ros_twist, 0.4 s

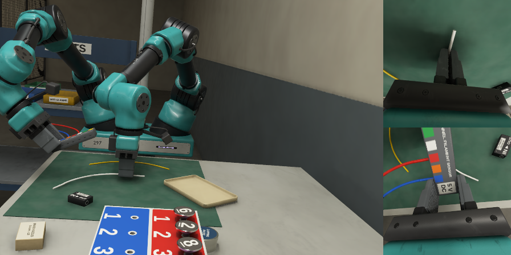R 765 -197 93, -1 72 -69, 100 0 -1, 34. L 736 -19 19, 0 0 -100, 100 -3 0, 3. Camera 1673 12 347, -97 13 -20, 11 99 10

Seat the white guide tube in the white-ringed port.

right_twist: {linear: {x: 0.000, y: 0.000, z: 0.000}, angular: {x: 0.00, y: 0.00, z: 0.00}}
right_gripper: {position: 0.000}
left_twist: {linear: {x: -0.037, y: -0.047, z: 0.165}, angular: {x: 0.00, y: -0.01, z: -0.66}}
left_gripper: {position: 0.000}
